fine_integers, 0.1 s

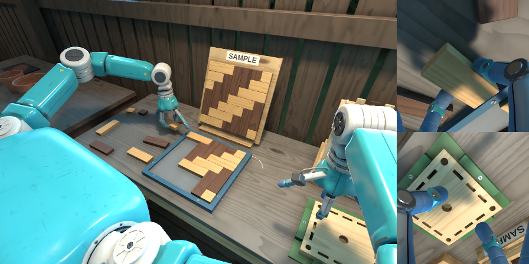R 392 -468 150, 0 1 -100, 100 8 0, 43, tips 0 -28 123, 93 0 112, 0 28 123, -94 0 110. L 535 136 46, -1 -10 -100, 100 -1 0, 32, tips 0 23 124, 91 0 112, 0 -23 123, -92 0 112. Base. Camera -3 -446 588, 62 50 -60, 61 -79 -4
39154,-46816,15022,-21309,-23030,-52,4266,0,-2820,12326,9279,0,11156,0,2786,12298,-9448,0,11014,53467,13562,4565,21896,21594,-1100,3229,0,2288,12358,9146,0,11223,0,-2281,12300,-9213,0,11219,0,0,0

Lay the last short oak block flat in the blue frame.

39166,-46821,15010,-21308,-23029,-52,4246,0,-2775,12320,9628,0,10831,0,2843,12333,-9669,0,10798,52213,10212,6114,21760,21784,-995,1736,0,1999,12170,8832,0,11475,0,-1832,12177,-9145,0,11194,21,0,1
